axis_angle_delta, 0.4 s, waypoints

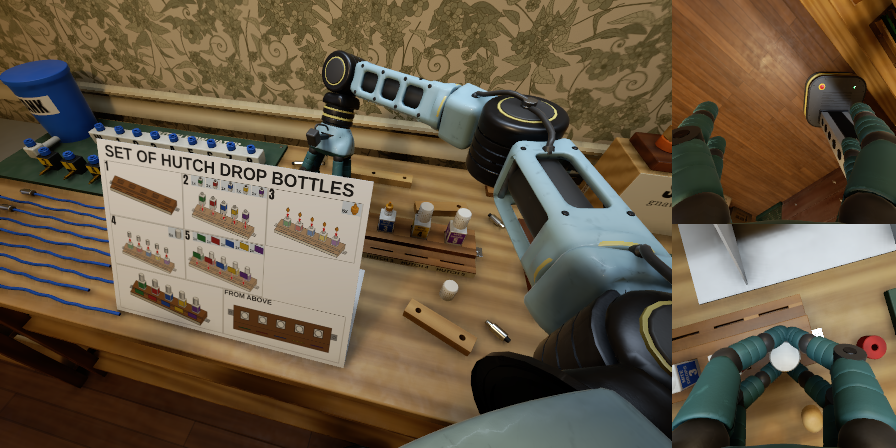R 545 -257 99, -23 38 -89, 86 51 0, 0, tips 20 -3 129, 19 7 129, -19 9 131, -19 -9 131. L 329 403 242, 0 0 -100, 0 -100 0, 112, tips 19 66 131, 19 -66 131, -19 -66 131, -19 66 131. Base. Head -30 48. Camera 122 -40 519, 58 -34 -74, -51 -86 0

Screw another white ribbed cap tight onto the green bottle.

right position: -0.2 0.2 0.0; rotation: 0.03 0.01 -1.00 50.4; thumb: -0.1 1.1 -0.6; index: 0.0 -1.8 -1.0; middle: 0.0 -2.3 -1.2; ring: 0.0 2.2 -1.2
left position: 0.0 0.0 0.0; rotation: 0.78 -0.61 -0.14 0.1
base: 0.0 0.0 0.0
